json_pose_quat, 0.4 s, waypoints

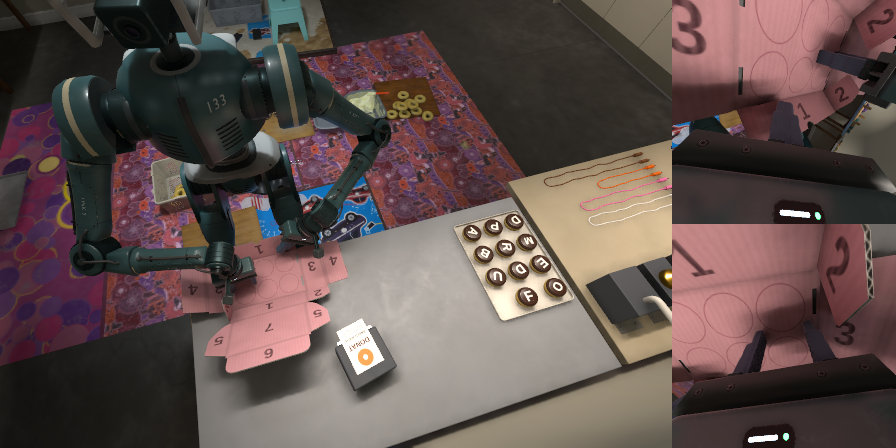R 335 -33 15, 0 0 -100, 11 -99 0, 53. L 260 96 38, 2 -70 -71, 1 -71 70, 0. Base. Camera 703 184 946, -47 9 -88, 23 97 -2
{"right": {"position": [0.335, -0.033, 0.015], "rotation": [0.001, 0.998, 0.057, 0.000], "gripper": 0.053}, "left": {"position": [0.260, 0.096, 0.038], "rotation": [0.381, 0.925, 0.009, 0.006], "gripper": 0.000}, "base": [0.000, 0.000, 0.000]}

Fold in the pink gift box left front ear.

{"right": {"position": [0.334, -0.034, 0.000], "rotation": [0.001, 0.998, 0.057, -0.004], "gripper": 0.054}, "left": {"position": [0.277, 0.119, 0.048]}, "base": [0.000, 0.000, -0.001]}
